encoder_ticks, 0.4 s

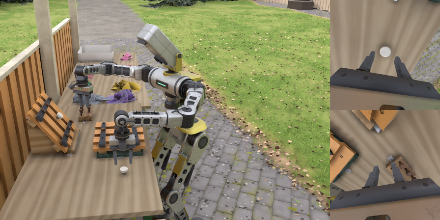R joints 91 60 -80 96 92 -100 6, 456 -318 129, 1 0 -100, 51 -86 0, 34. L joints 83 42 -78 69 82 -95 -93, 551 299 68, 0 0 -100, -88 48 0, 55. Torso joints 371. Base. Camera 1168 1409 818, -56 -74 -37, -80 61 1
3088,2732,1137,3144,3092,905,2111,34,2996,2524,1164,2828,2986,964,992,55,371,0,0,2048

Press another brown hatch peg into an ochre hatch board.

3060,2805,1141,3101,3070,922,1992,34,2996,2523,1164,2827,2986,964,991,55,371,0,0,2048
